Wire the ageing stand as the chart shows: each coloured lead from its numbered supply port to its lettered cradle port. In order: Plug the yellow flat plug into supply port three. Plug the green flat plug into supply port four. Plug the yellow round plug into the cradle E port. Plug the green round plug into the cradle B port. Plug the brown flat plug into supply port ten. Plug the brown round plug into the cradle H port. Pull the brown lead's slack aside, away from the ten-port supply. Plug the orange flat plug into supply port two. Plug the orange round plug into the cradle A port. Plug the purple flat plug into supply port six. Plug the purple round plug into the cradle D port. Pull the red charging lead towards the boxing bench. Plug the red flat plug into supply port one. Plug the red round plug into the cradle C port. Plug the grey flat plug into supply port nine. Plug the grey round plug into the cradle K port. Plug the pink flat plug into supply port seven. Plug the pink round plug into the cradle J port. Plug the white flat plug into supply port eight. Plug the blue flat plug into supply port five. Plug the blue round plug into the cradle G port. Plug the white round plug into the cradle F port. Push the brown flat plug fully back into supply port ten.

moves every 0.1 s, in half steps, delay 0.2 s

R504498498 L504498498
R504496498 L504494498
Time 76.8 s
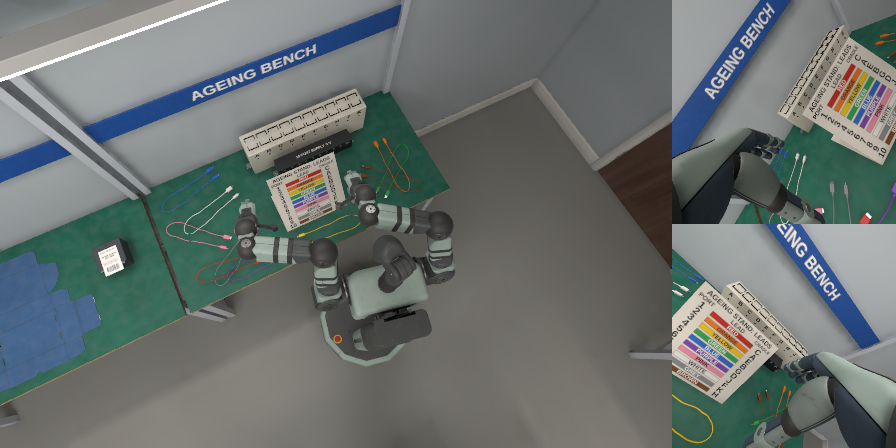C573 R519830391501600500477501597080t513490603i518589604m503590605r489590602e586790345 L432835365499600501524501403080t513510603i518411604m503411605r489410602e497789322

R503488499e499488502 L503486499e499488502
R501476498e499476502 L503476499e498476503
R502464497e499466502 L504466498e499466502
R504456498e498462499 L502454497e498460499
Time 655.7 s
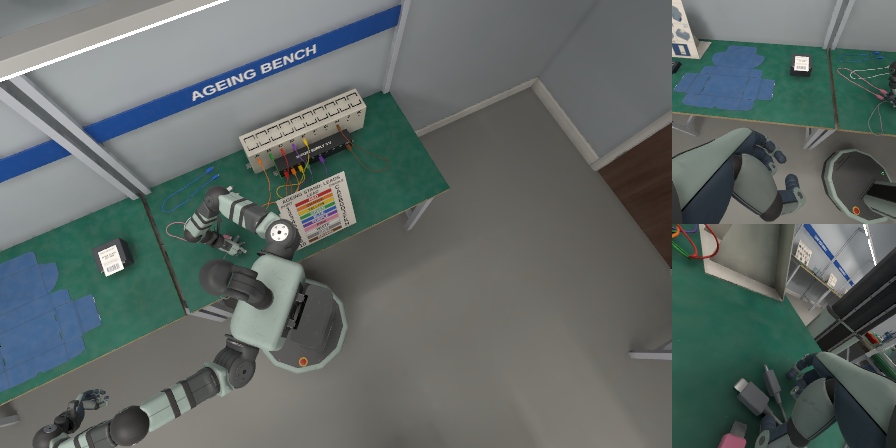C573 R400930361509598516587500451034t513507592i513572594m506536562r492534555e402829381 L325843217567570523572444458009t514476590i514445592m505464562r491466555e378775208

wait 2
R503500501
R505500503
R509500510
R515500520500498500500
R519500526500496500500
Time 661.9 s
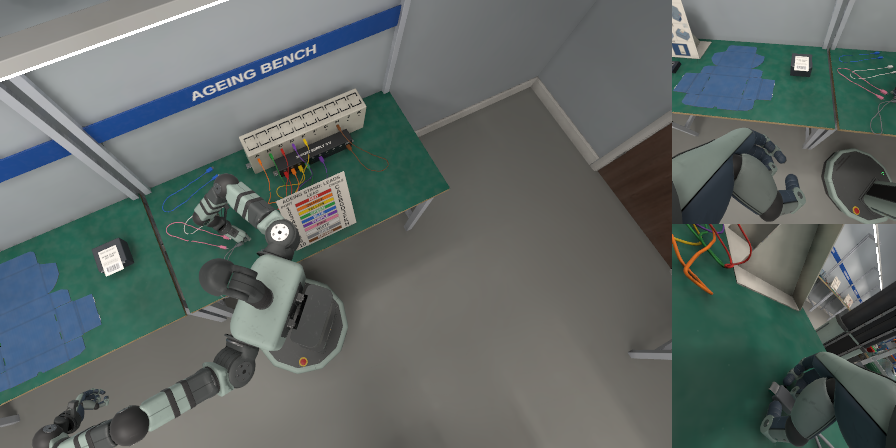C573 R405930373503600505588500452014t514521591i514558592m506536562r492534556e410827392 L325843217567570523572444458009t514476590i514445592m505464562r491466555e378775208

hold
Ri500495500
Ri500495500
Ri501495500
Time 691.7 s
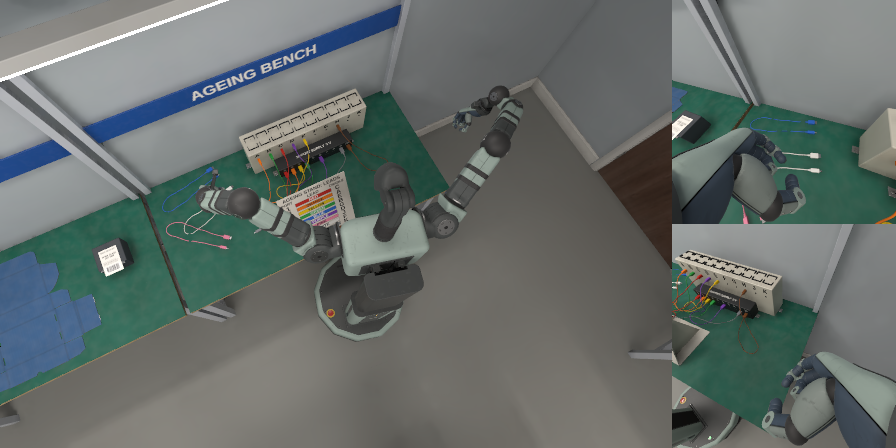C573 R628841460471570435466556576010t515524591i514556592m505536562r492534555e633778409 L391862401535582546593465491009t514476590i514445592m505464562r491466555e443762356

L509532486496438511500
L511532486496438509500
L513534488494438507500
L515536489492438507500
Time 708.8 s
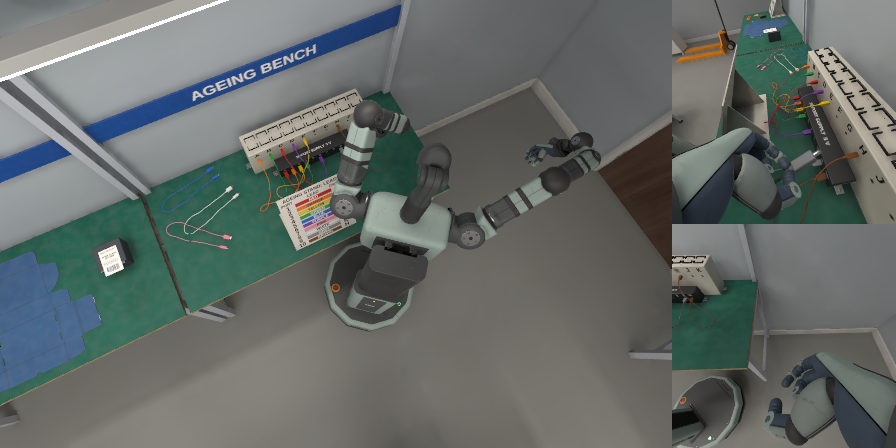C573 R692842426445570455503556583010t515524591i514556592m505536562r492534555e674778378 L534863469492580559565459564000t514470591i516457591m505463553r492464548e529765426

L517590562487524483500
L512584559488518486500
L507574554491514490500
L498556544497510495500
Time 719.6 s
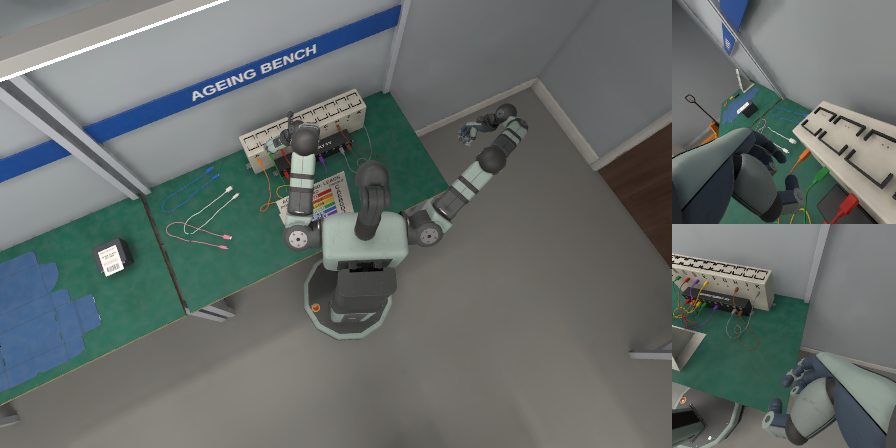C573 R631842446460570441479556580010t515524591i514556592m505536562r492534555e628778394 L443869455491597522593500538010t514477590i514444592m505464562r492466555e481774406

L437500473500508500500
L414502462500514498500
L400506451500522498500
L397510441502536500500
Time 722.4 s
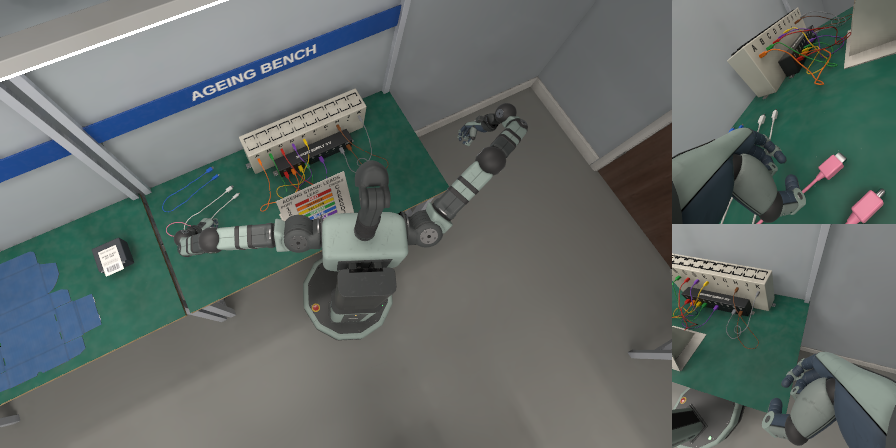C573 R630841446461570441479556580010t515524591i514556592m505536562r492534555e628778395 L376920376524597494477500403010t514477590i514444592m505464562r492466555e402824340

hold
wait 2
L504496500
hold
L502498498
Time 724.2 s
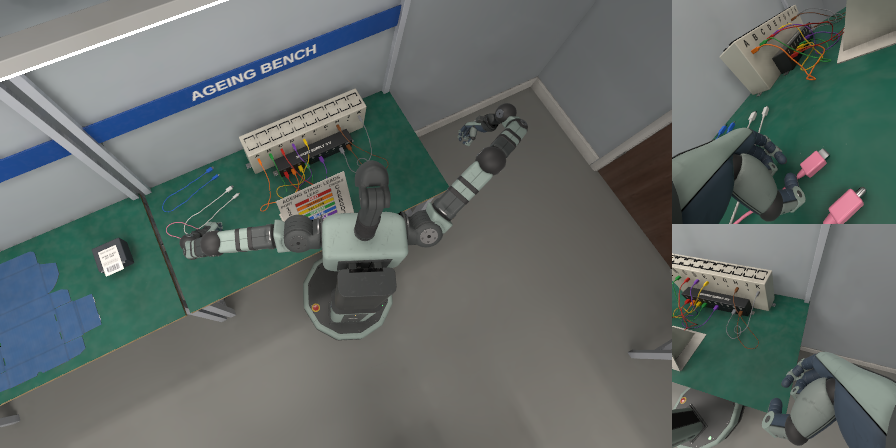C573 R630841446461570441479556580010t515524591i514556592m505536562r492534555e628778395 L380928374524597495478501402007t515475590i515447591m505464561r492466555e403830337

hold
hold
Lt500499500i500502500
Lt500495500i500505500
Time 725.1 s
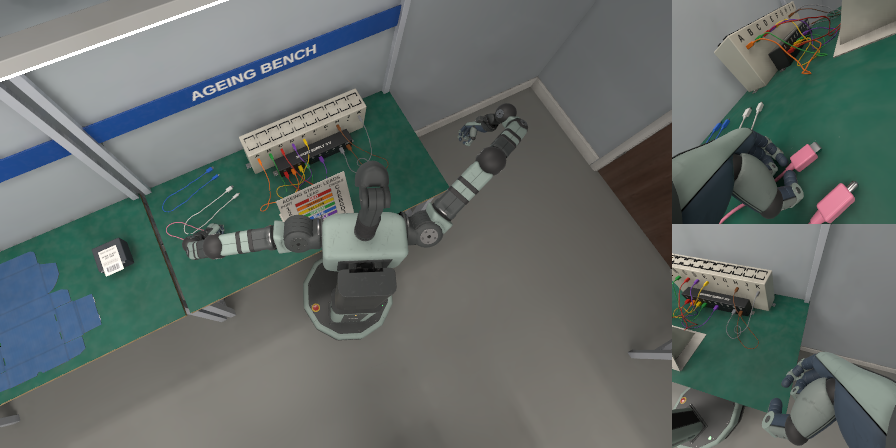C573 R630841446461570441479556580010t515524591i514556592m505536562r492534555e628778395 L381931374524597495478500402001t515471590i515451592m505464562r492466556e403831337

Lt499497501i500504500
Lt500501500i500501500
Lt501496498i501504497m500500499r500500499
Lt501492496i502508495m500500497r500500497
Lt501490495i502510494
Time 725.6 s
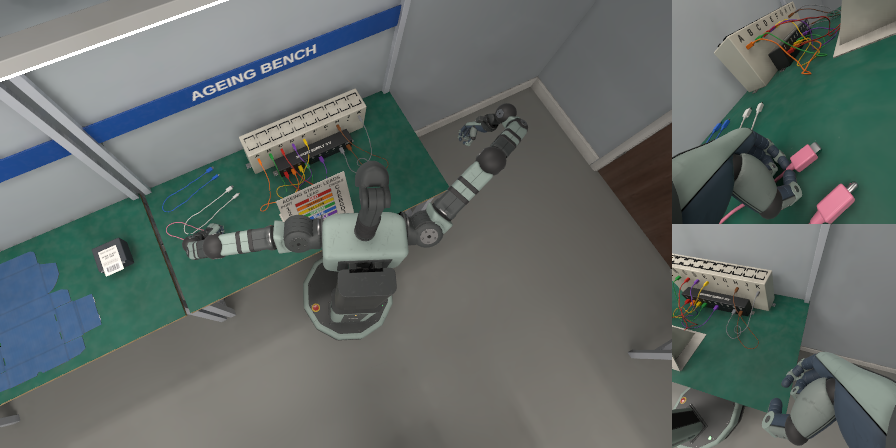C573 R630841446461570441479556580010t515524591i514556592m505536562r492534555e628778395 L381931374524597495478500402000t514470591i516455592m505464562r492466556e403831337

Lt501492497i501508496m500500497
Lt500495499i500505498m500500497r500500498
Lt500496499i500504498r500500498
Lm500500497r500500498
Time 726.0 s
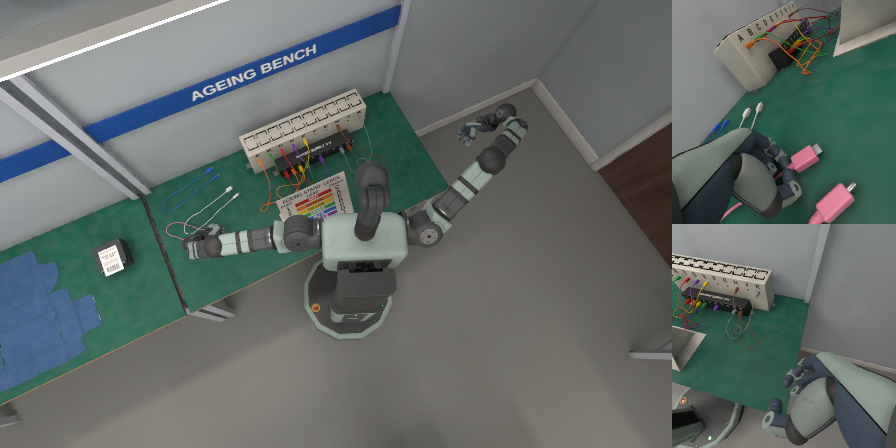C573 R630841446461570441479556580010t515524591i514556592m505536562r492534555e628778395 L381931374524597495478500402000t515469590i516457591m505464559r492466553e403831337

Lt501494498i501506497r500500498
L500498498t501492497i502507496m500500497r500500498
L502480500498498500500t501491496i502508495r500500498
L506458504498494500500t501492496r500499498
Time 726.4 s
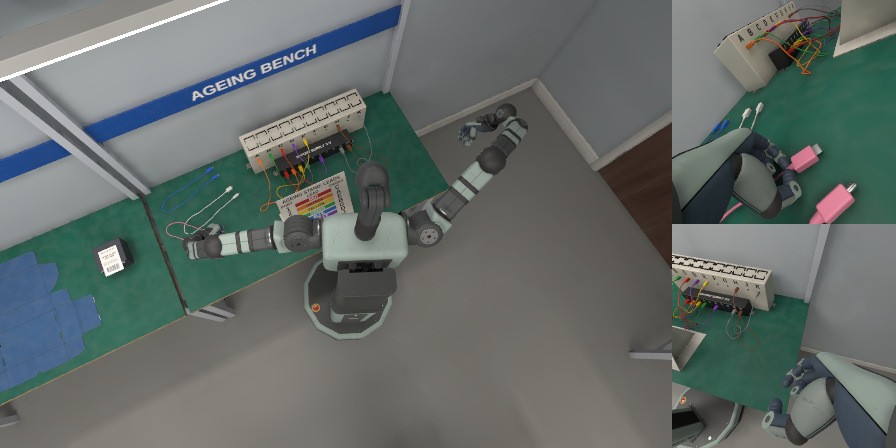C573 R630841446461570441479556580010t515524591i514556592m505536562r492534555e628778395 L381931374524597495478500402000t515469590i516456592m505464556r492466550e403831337

L513432515496486500500t501496498i498505497m500499499r500499498
Re500502502 L521416527492478500500t502495498m500499499e492398570
L526410543486464499500t502494497i501507496r500499499
L527410555482450499500t502492496i501508495m500499499
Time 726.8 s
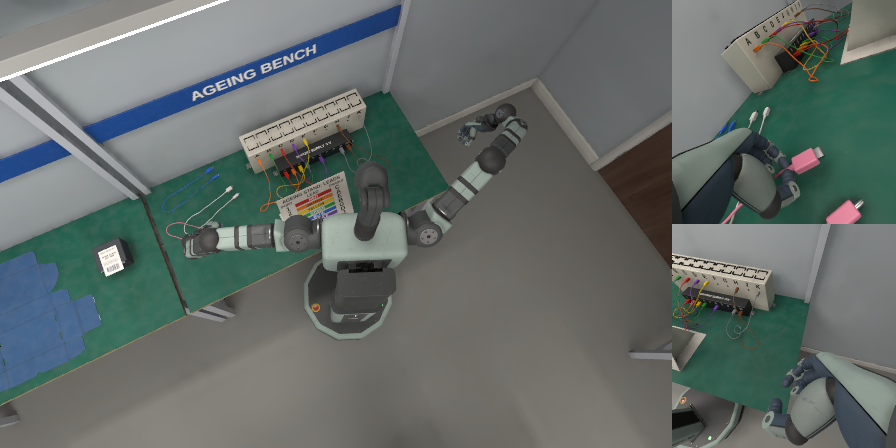C573 R630841446461570441479556580010t515524591i514556592m505536562r492534555e628778395 L381922375524597494484498401000t513469590i516457592m505463554r492465548e401821342

L531422558480444497500t502491496
L531432558480442495500t502490495i502509494
L531442560478442493500i502510494
L531448562478442491500
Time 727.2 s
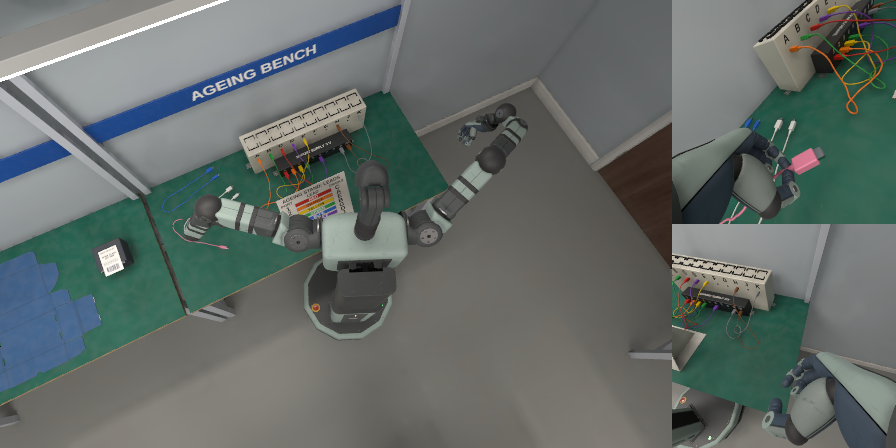C573 R630842446461570441479556580010t515524591i514556592m505536562r492534555e628778395 L388902389528596491524484404000t513469590i516457592m505462553r492464547e409790365

L533450564481442487500
L537450566483444487500
L539450566487450487500
L539452560489456487500
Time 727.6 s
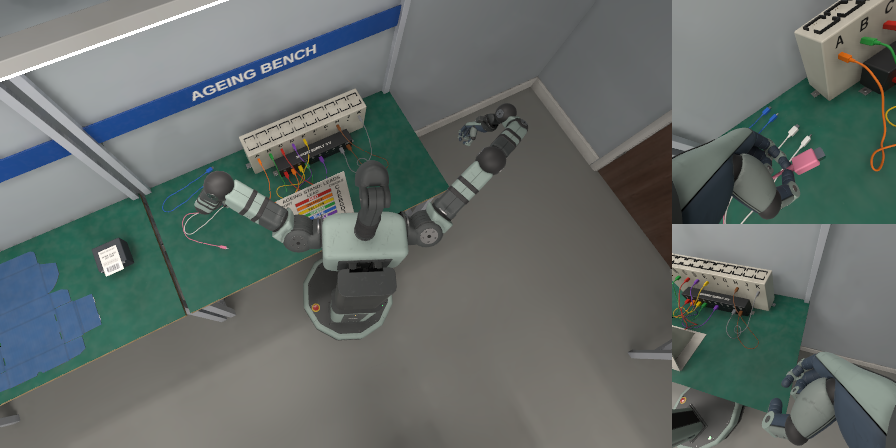C573 R630841446461570441479556580010t515524591i514556592m505536562r492534555e628778395 L395890403539591492560467427000t513469590i516457592m505462553r492464547e421775375

L534458542492470492500
L525466525496486496500
L513480511500494498500t502491496i501509494
Lt502494498i501506497r500499499
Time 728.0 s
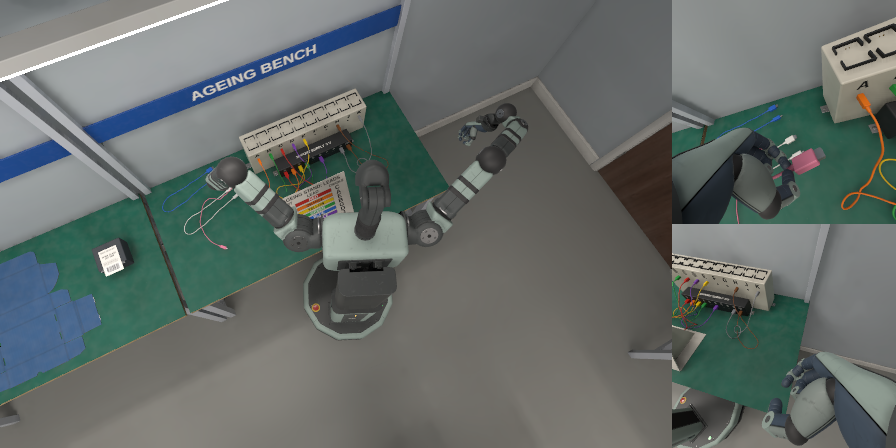C573 R630842446461570441479556580010t515524591i514556592m505536562r492534555e628778395 L403880415547588497575458449000t513469590i516457592m505462553r492464547e430767378

Lt502495498i501505497
L498500500i500505497
Lm500500501r500500501
hold
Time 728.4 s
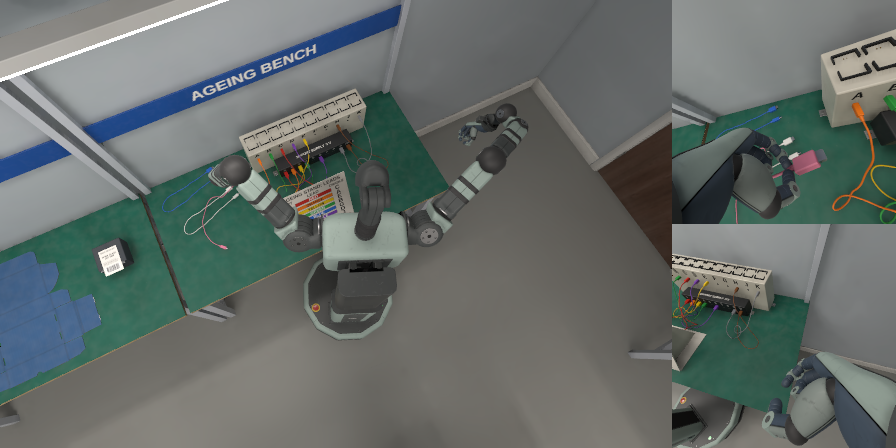C573 R630841446461570441479556580010t515524591i514556592m505536562r492534555e628778395 L404878416548588498576458450000t514469591i518457592m505462553r492463546e430767378

B500498499
B501491493
B503479484
B504467475
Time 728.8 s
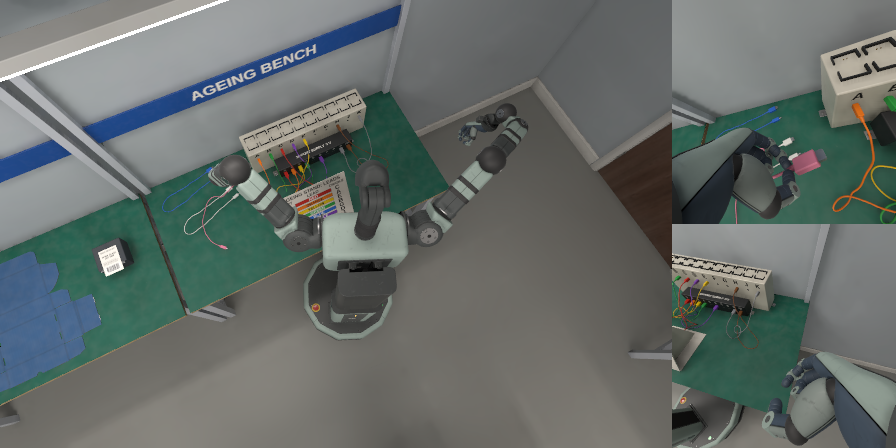C573 R630841446461570441479556580010t515524591i514556592m505536562r492534555e628778394 L404878417548588498576458450000t513469591i517457592m505462553r492463547e431767379

B504457468
B505449462
B506444459
B506443457
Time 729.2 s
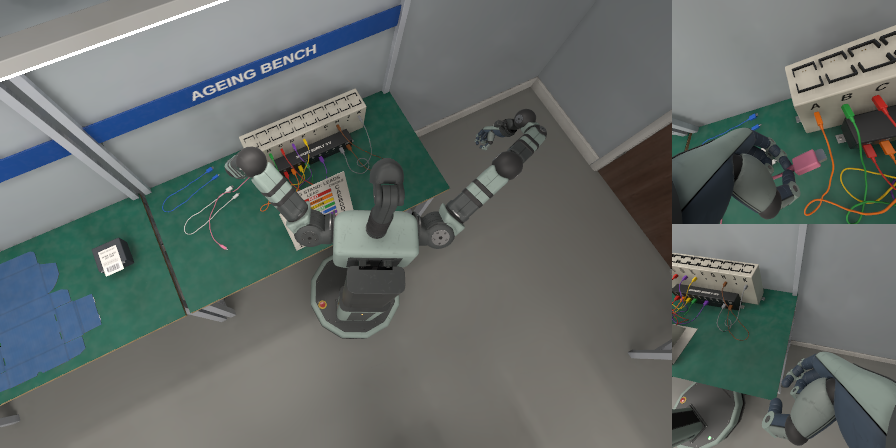C573 R651841440457570444485556582010t515524591i514556592m505536562r492534555e646779389 L423879427548588495572457445000t513469591i517457592m505462553r492463548e448766387

B505445458
B504449461
B504455466
B504464473
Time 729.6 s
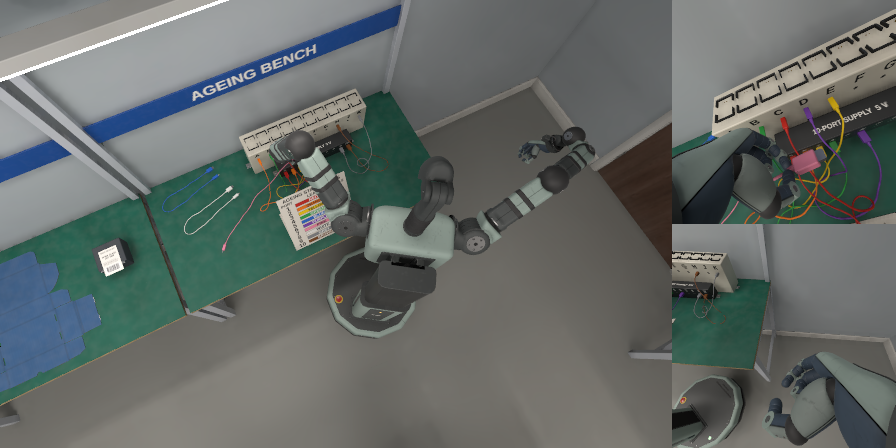C573 R691842426449570450495556583010t515524591i514556592m505536562r492534555e677778377 L463878443546588489564458436000t513469591i517457592m505462553r492463548e481767401

B503476482
B502488491
hold
hold
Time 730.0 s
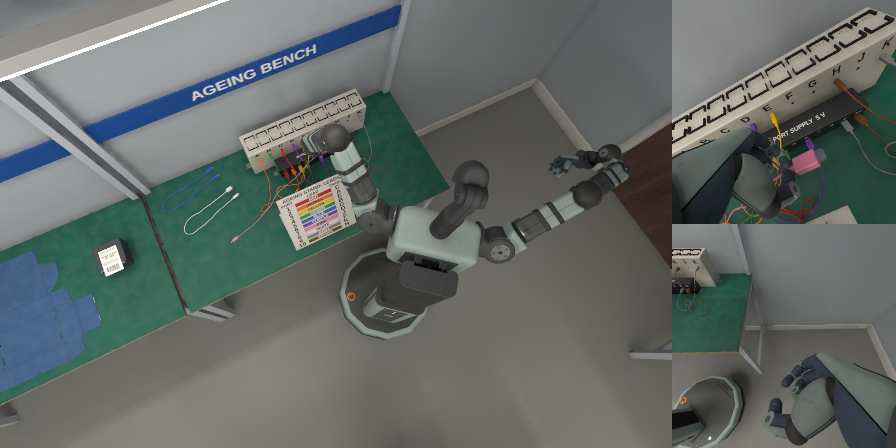C573 R716842414445570455502556583010t515524591i514556592m505536562r492534555e697778366 L490878450545588485559458431000t513469591i517457592m505462553r492463548e503767407

hold
hold
hold
hold
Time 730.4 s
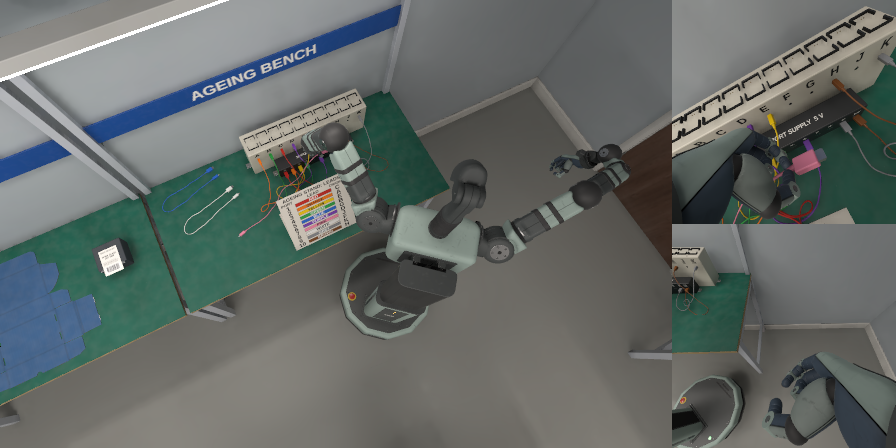C573 R714841414446571455503556583010t515524591i514556592m505536562r492534555e698778366 L489879451546588484558457431000t513469591i517457592m505462553r492463548e504767407

hold
hold
L500500500500498500500
L518502506502490501500
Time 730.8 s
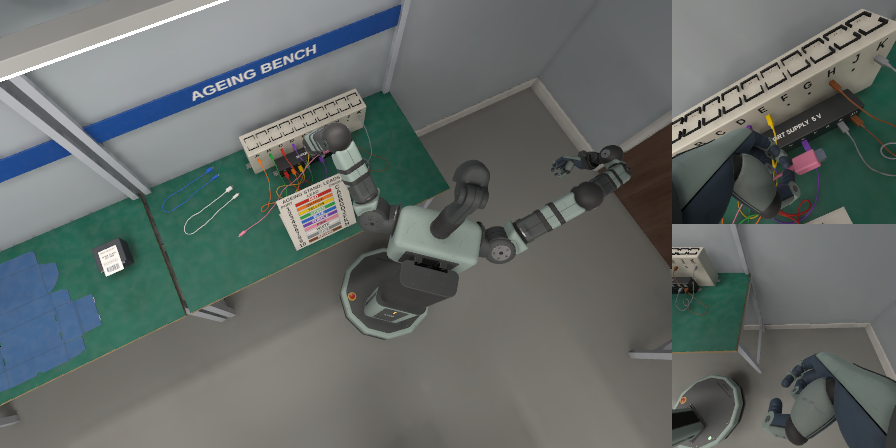C573 R716842414445570455503556583010t515524591i514556592m505536562r492534555e698778366 L491878451545588485558458430000t513469591i517457592m505462553r492463548e504767407

L537502509505478505500
L541504508507464511500
L536508505508452515500
L529514499506446517500
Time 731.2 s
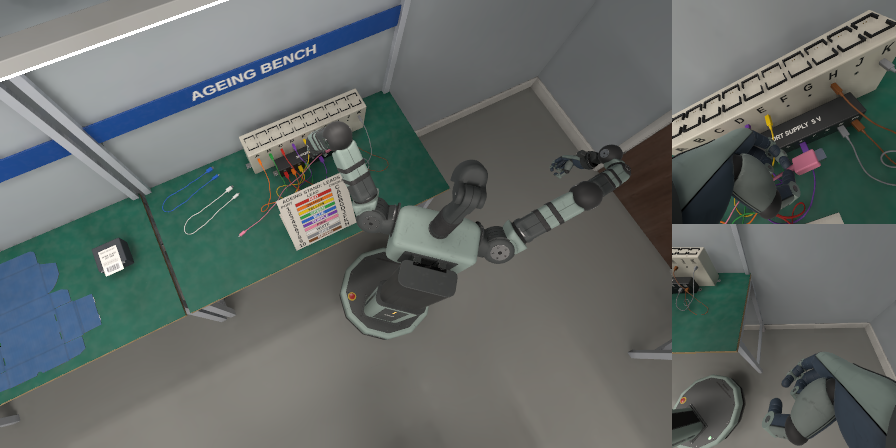C573 R715841414445570455503556583010t515524591i514556592m505536562r492534555e698778366 L495879453544589492567461437000t513469591i517457592m505462553r492463548e510765409

L522518497505444519500
L516522496505444519500
L513524495502444518500
L513528495500442518500
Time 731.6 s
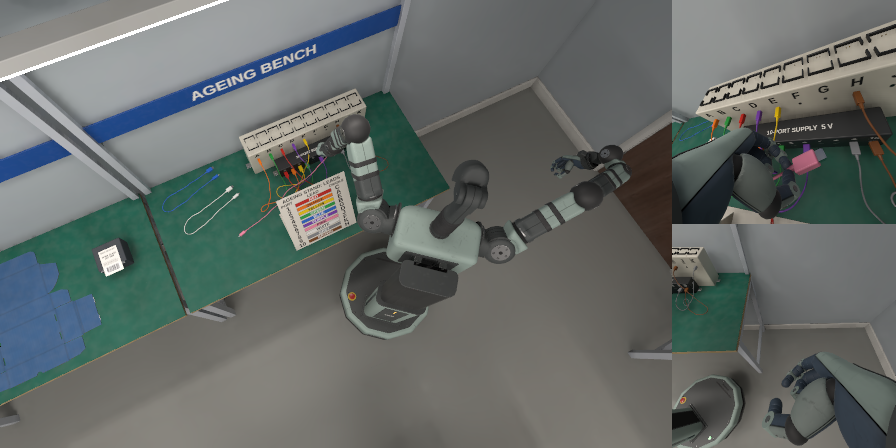C573 R715842414445570455503556583010t515524591i514556592m505536562r492534555e698778366 L501882454531594512591474469000t513469591i517457592m505462553r492463548e526767417

L513534495498442519500
L511542495497442519500t502493497i501507496
L509552496494442518500t502494497i501506496m500500499
L508570498492444516500t502493497r500500499
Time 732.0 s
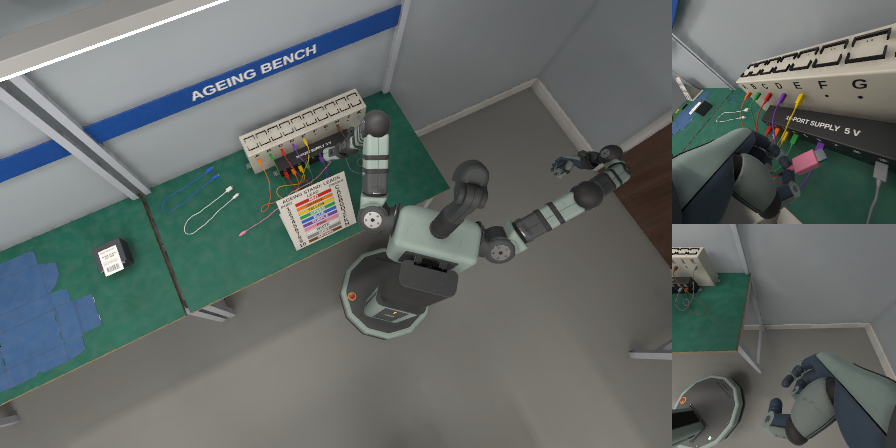C573 R715842414445570455503556583010t515524591i514556592m505536562r492534555e698778366 L503888454512597521599486506000t513469591i517457592m505462553r492463548e538774423

L506588501491450515500t502494498i497505497
L504594501494466510500t502493497i497505496
L503588503497480505500i498507495
L501570504499490502500t502491495i499509494
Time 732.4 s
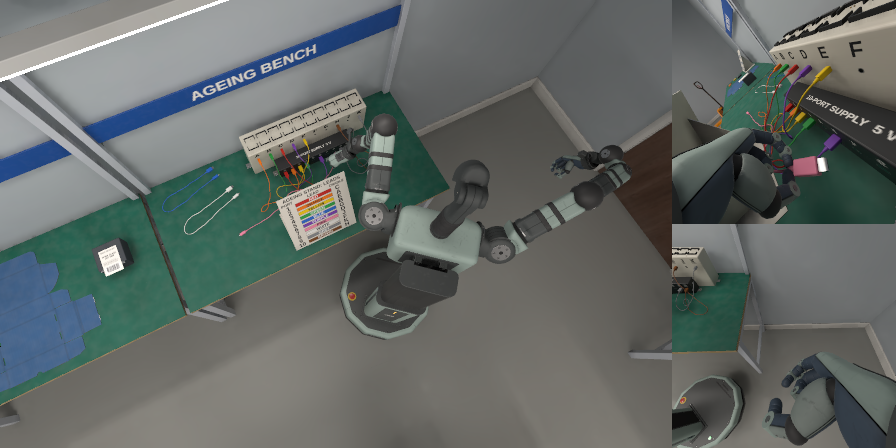C573 R716842414445570455503556583010t515524591i514556592m505536562r492534555e698778366 L505906454490598515587501549000t513469591i519457592m505462553r492463547e546800434

L499550502500496500500t502495497i500506496
L498526500500498500500t503495498
Lr500500501
Lm500500501
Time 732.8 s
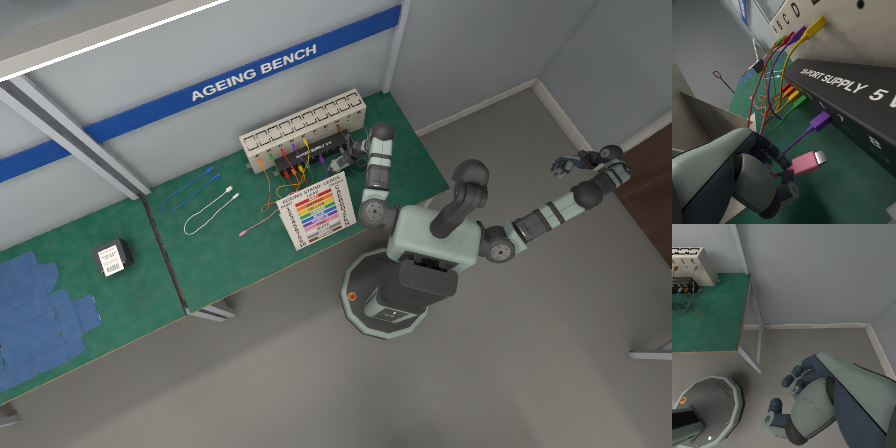C573 R715842414445570455503556583010t515524591i514556592m505536562r492534555e698778366 L505920455487598513583504555000t512469590i516457592m505462553r492463547e547812435

hold
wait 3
L496500499
hold
hold
